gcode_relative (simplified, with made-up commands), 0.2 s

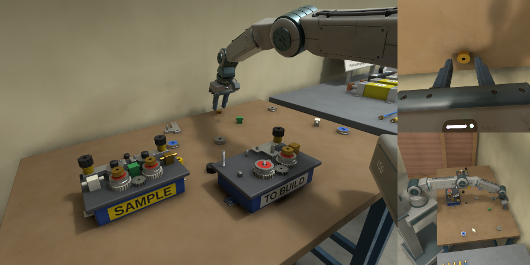R 641 -527 36, 23 -18 -96, 60 80 0, 38. Base. Camera 345 397 359, 36 -83 -42, -92 -38 -5

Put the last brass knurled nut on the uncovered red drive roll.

G91 G1 X-0.3 Y-0.3 Z-13.1
